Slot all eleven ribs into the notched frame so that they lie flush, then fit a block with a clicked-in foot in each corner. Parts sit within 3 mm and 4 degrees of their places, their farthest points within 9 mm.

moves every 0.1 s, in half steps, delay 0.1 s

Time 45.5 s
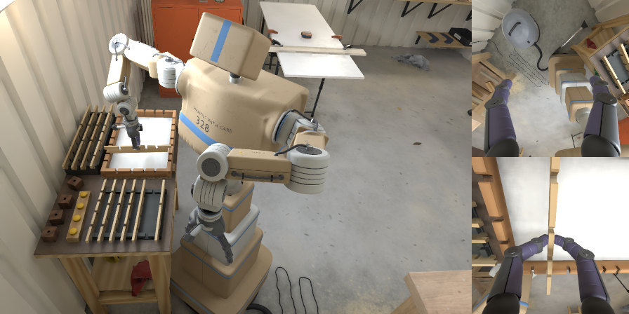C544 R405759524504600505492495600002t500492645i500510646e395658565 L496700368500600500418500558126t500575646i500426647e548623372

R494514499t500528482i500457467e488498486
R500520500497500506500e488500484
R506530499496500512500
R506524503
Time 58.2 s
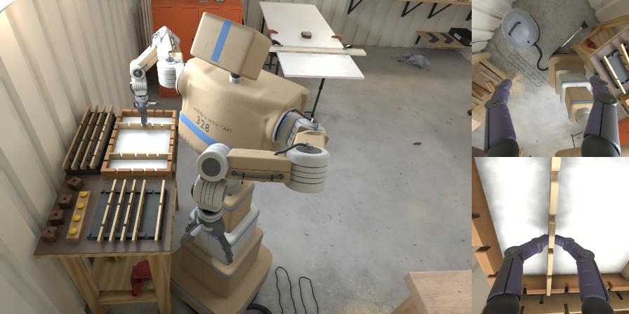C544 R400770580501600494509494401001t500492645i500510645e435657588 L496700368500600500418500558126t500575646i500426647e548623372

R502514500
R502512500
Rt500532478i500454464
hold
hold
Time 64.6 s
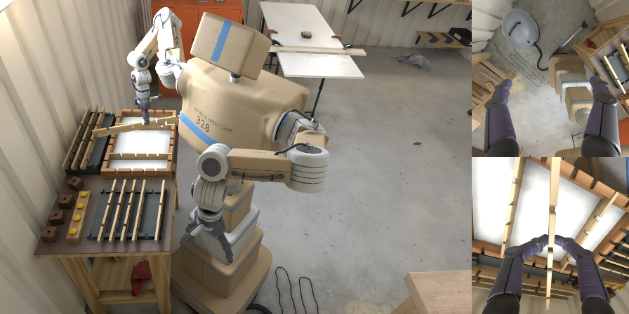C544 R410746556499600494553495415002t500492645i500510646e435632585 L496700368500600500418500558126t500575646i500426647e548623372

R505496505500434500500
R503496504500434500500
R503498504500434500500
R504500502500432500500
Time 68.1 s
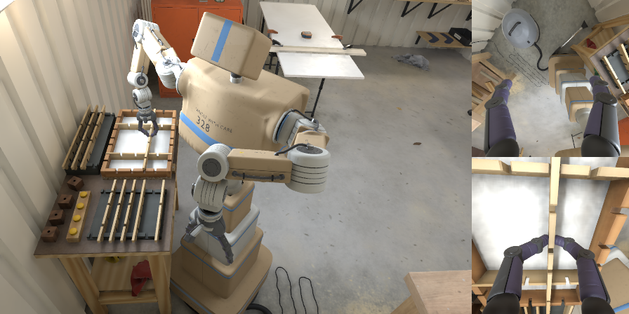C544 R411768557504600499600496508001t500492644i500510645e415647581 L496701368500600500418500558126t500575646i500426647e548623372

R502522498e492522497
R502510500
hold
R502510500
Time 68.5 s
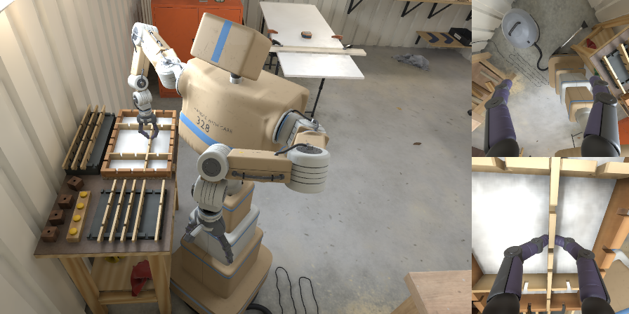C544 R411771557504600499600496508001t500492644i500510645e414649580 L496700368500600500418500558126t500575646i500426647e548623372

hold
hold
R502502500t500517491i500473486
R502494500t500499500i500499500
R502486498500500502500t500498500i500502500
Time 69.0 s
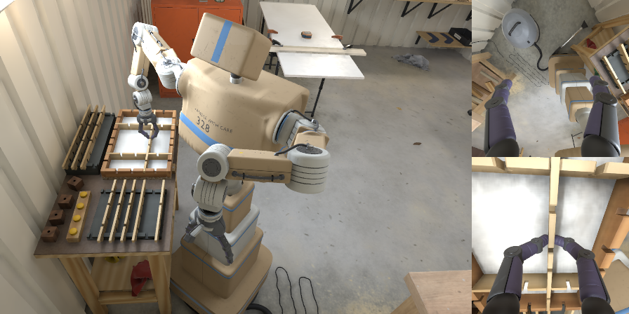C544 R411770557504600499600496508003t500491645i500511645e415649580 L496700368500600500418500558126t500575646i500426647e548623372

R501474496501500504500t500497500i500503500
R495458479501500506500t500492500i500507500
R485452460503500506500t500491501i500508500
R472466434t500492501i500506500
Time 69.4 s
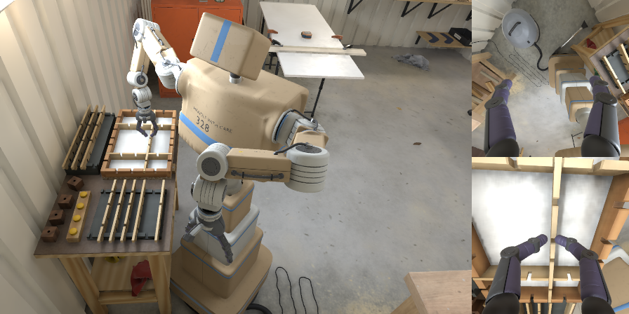C544 R409765554501600499600499508015t500485645i500516646e416646581 L496700368500600500418500558126t500575646i500426647e548623372

R463486415
R460496404i500500501e431538455
R464498401
R473498400500500502500
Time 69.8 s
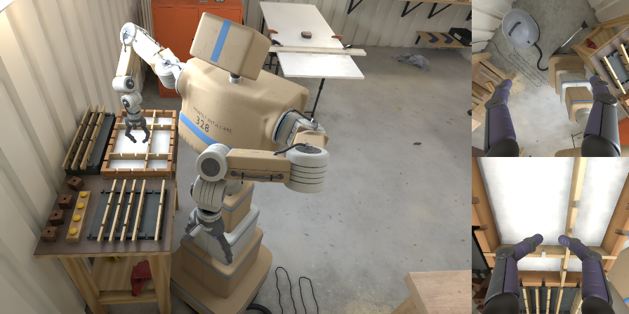C544 R401762536500600500600500508025t500479646i500521646e405649574 L495700368500600500418500558126t500575646i500426647e548623372

R485498399
R497498399
R508498394500502500500
R516498395
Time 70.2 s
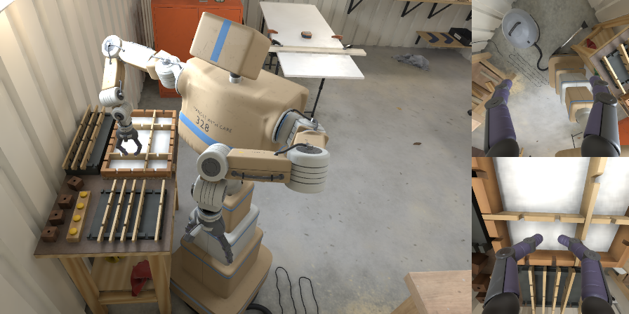C544 R398762511500600500600500508024t500479646i500520647e387659553 L496700368500600500418500558126t500575646i500426647e548623372

R519498400
R521498398
R525498396
R525498398
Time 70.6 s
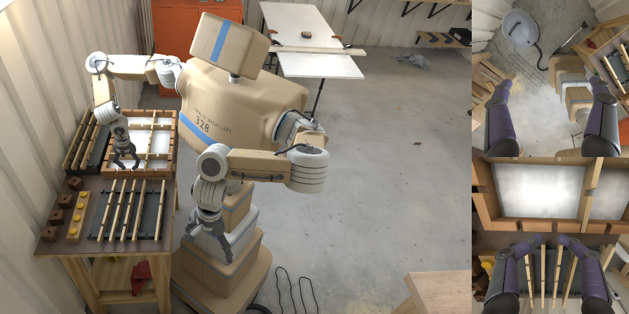C544 R401762491500600500600500507024t500479646i500520647e381664535 L496700368500600500418500558126t500575646i500426647e548622372

R525498398e495512382
R525498398e505510386
R523498398e512508395
R525498400e521508398
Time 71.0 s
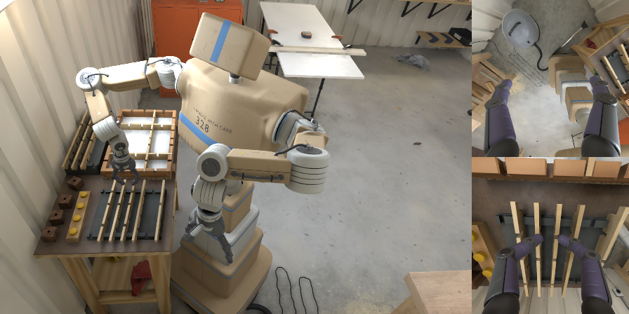C544 R406762469500600500600500507024t500479646i500520647e379667511 L496700368500600500418500558126t500575646i500426647e548622372

R524500406e526506407
R520506420
R516514440
R508518469498502502500
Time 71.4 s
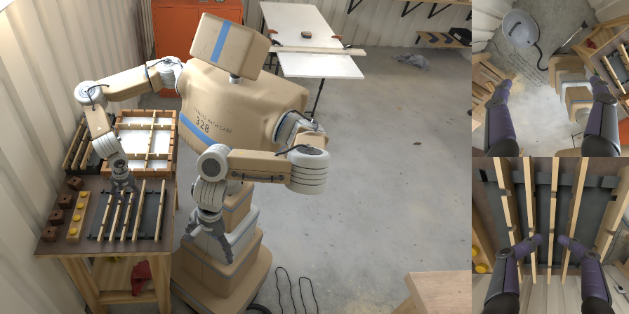C544 R410765449500600501600500507024t500479646i500520647e385670489 L496700367500600500418500558126t500575646i500426647e548622372

R504518488
hold
hold
R502498502
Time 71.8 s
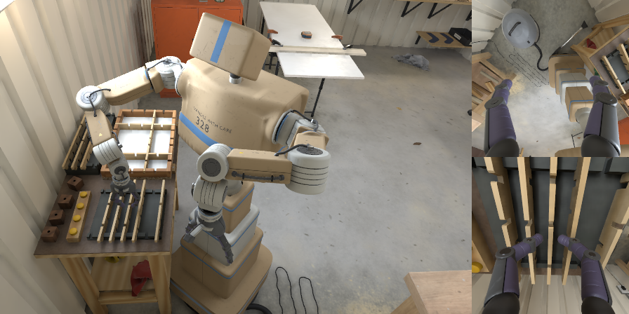C544 R410767447499600500600501506024t500479646i500520647e386672487 L496700368500600500418500558126t500575646i500426647e548622372

hold
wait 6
R501512504t500504500i500494499
R501524504
R501526504t500504500i500494500
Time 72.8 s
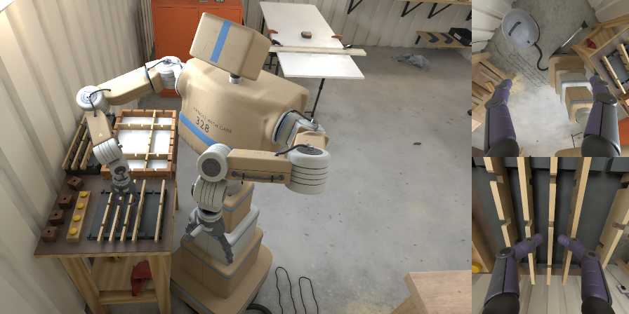C544 R410769448500600500600500506020t500481646i500518647e387673487 L496700368500600500418500558126t500575646i500426647e548622372

R502518502t500504500i500495500
R502510502t500504500i500496500
R502502502500500500500t500504500i500495500
Rt500504500i500495500
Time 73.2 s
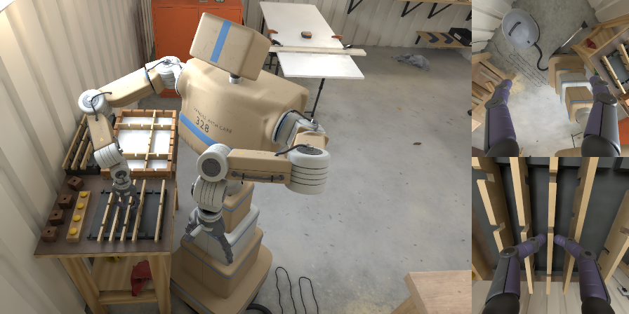C544 R410773448500600500600500506010t500486646i500513647e387675487 L496700368500600500418500558126t500575646i500426647e548622372

Rt500504500i500495500
Rt500505498i500491496
R500494502t500517491i500473484
R500484502t500528482i500460470
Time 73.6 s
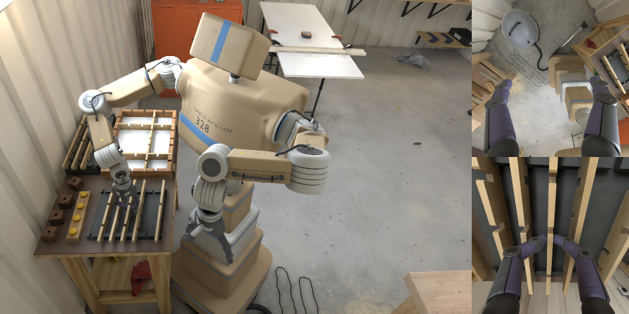C544 R410773448500600500600500506005t500488646i500510647e387675487 L496700368500600500418500558126t500575646i500426647e548622372

R502470500498500500500t500530480i500458467
R502448500496500499500t500530481
R501430504494498499500i500458468
R499428524494486499500t500529482
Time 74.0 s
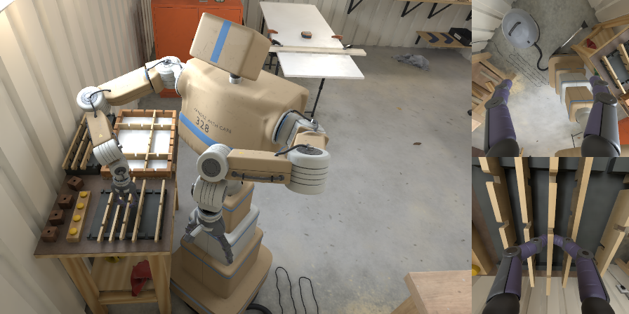C544 R410767448500600499600500506002t500490645i500509646e386672489 L496700368500600500418500558126t500575646i500426647e548622372

R498438544496470498500
R497462570498452498500
R495484588500438498500
R493494598502432498500e484486579
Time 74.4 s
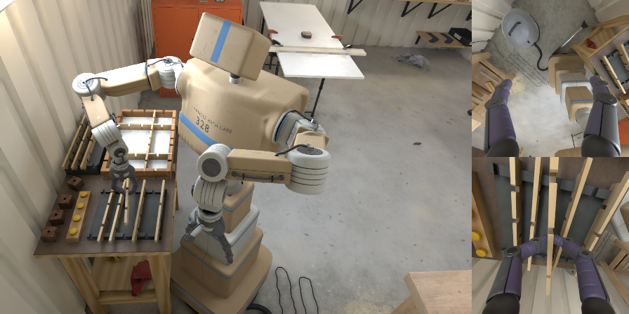C544 R410755456502600495596500527002t500490645i500509646e381665499 L496700368500600500418500558126t500575646i500426647e548622372

R494498596502432498500e490486577
R494498596502430498500
R494496596502430498500
R496496596504432499500
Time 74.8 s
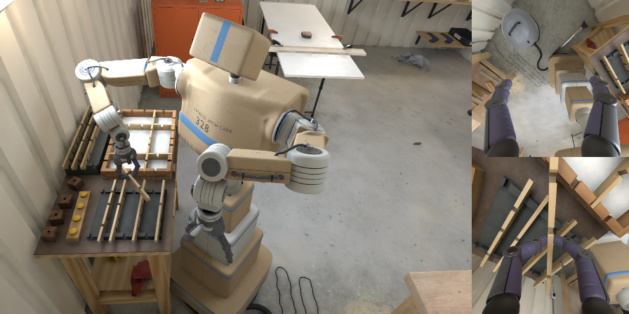C544 R408755480505600498566498575002t500490645i500509646e378662523 L496700368500600500418500558126t500575646i500426647e548623372

R496498596504432499500
R494498594502434498500
R494496592502434500500
R498498578502442500500
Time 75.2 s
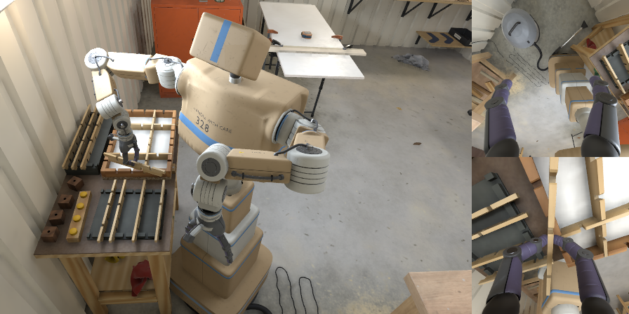C544 R406755498506600502528497596002t500490645i500509646e381660539 L496700368500600500418500558126t500575646i500426647e548623372

R498502562504452501500
R499508538502472500500
R501510520502486500500
R501506508500494500500
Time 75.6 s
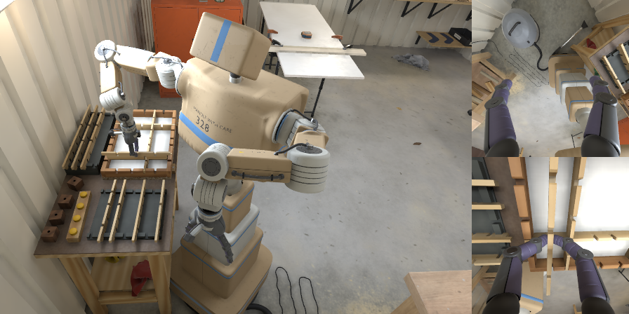C544 R406756512505600505494495600002t500490645i500509646e386659551 L496700368500600500418500558126t500575646i500426647e548623372

hold
hold
hold
hold
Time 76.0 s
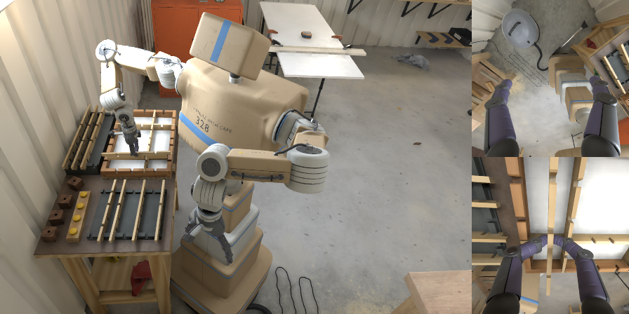C544 R405757512505600505492495600002t500490645i500509646e386659551 L496700368500600500418500558126t500575646i500426647e548623372

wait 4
R504510502
R502520502498500502500
R498514502
R494506501
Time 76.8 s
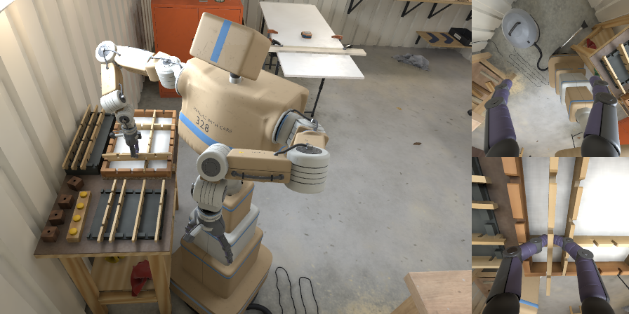C544 R405760513504600504492496600002t500490645i500509646e386660551 L496700368500600500418500558126t500575646i500426647e548623372

R500504500497500506500
R502508498496500512500
R504514501
R504520501
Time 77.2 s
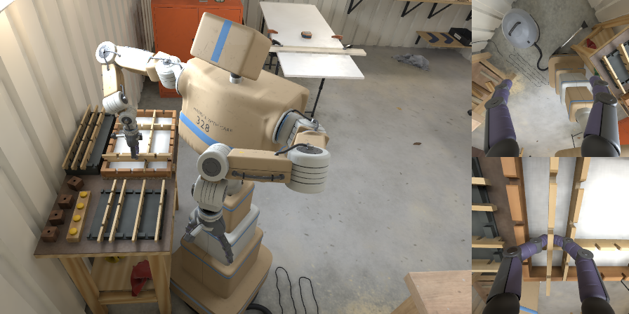C544 R405762513500600503492497600002t500491645i500509646e386660551 L496700368500600500418500558126t500575646i500426647e548623372

R506524501
R506522501
R504516502
Ri500457467
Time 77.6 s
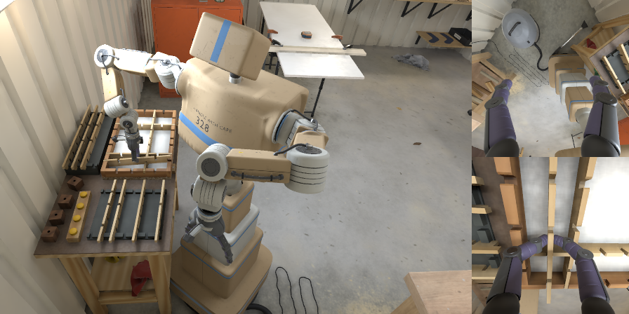C544 R405767512500600503492497600002t500491644i500509646e385662549 L496700368500600500418500558126t500575646i500426647e548623372

hold
R504502501
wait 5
R502498500
R498494502
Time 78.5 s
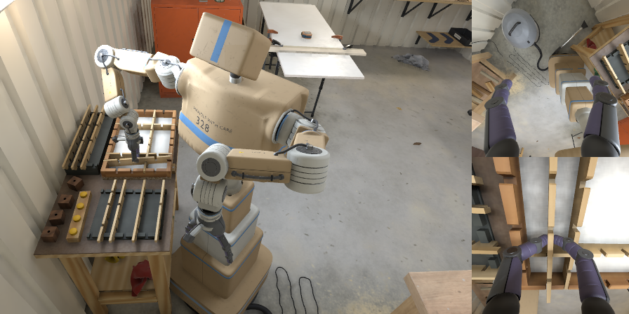C544 R405767513500600503492497600002t500491644i500509646e385662549 L496700368500600500418500558126t500575646i500426647e548623372

R496494501
R496494499
R496496499
R496498499
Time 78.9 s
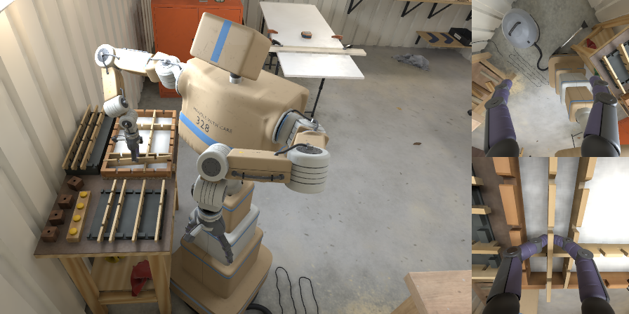C544 R405767513500600503492497600002t500490645i500509646e385662549 L496700368500600500418500558126t500575646i500426647e548623372

R498500500
R500504500
R502508500
R504514501
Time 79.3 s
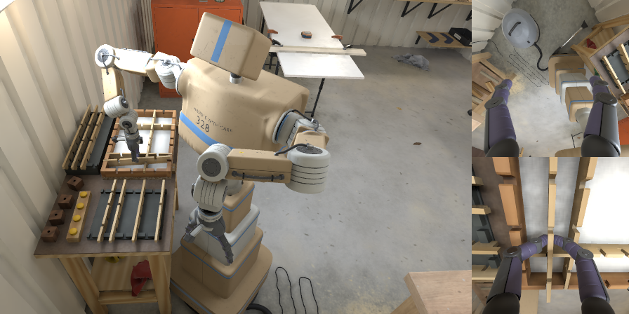C544 R405767513500600503492497600002t500491644i500509646e385662548 L496700368500600500418500558126t500575646i500426647e548623372

hold
hold
R502500502
hold
Rt500530481i500455464
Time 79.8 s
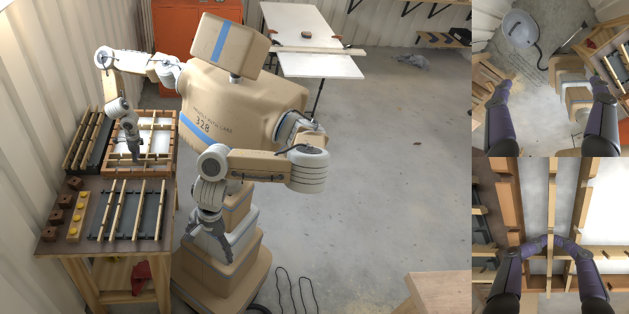C544 R405769513500600503492497600002t500491644i500509646e385663548 L496700368500600500418500558126t500575646i500426647e548623372

R502506500t500531480i500454462
R502512500i500454461
R502516500
R502518500
R502516502
